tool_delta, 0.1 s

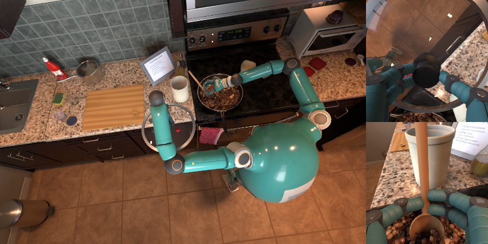R 59 1024 741, -89 45 6, 7 0 100, 4, tips 0 -13 130, 12 9 131, -12 9 131. L -165 881 432, 1 100 0, -69 1 73, 33, tips 0 26 145, 12 -24 146, -12 -24 146. Base. Camera 1124, -7 90 43, 100 8 0

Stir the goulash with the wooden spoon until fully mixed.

R480533454504500498496t500517489i500486491m500485490 L500499497500500500485t500470488i500524491m500524490 B500500500
